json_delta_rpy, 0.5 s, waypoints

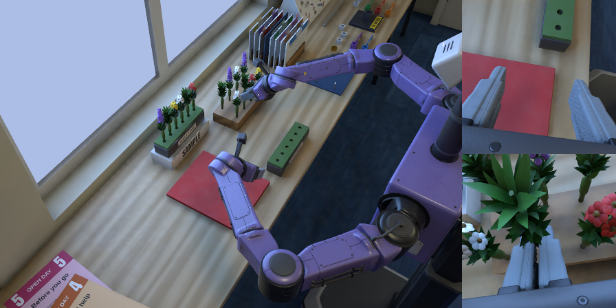R 730 -141 115, 71 5 -71, 7 -100 0, 8. L 517 158 147, 5 -69 -72, -100 -7 0, 68. Base. Camera 75 909 1225, 37 -54 -76, -82 -57 1

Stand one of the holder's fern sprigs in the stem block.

{"right": {"position": {"x": -76.2, "y": 31.0, "z": 46.7}, "rotation": {"roll": 0.0, "pitch": 0.0, "yaw": -1.5}, "grip": 0.07}, "left": {"position": {"x": -0.2, "y": 0.0, "z": 0.0}}}
